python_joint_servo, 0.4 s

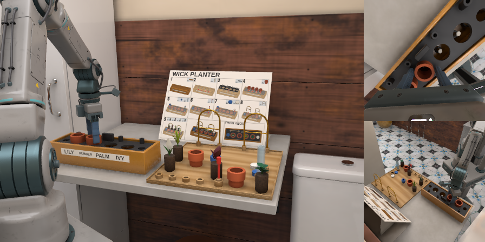R joints -53 26 -16 105 8 50 53, 428 316 89, 0 -1 -100, -34 -94 1, 57. Torso joints 491. Camera -190 -641 427, 72 65 -25, 67 -75 -2
arm.servo_j([-0.930, 0.449, -0.277, 1.838, 0.146, 0.880, 0.929])
arm.gripper.move(0.057)
torso.move(0.491)

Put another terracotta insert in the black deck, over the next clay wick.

arm.servo_j([-0.914, 0.407, -0.279, 1.815, 0.128, 0.943, 0.898])
